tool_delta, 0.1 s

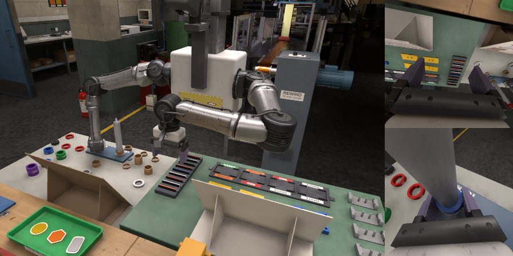R -574 812 1411, -32 43 84, 93 0 36, 52. L -69 477 763, 0 100 0, -91 0 42, 94. Base. Camera 865, 1 44 90, 100 -2 0

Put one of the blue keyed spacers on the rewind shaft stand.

R499500502500499500520 L500501500 B500500500
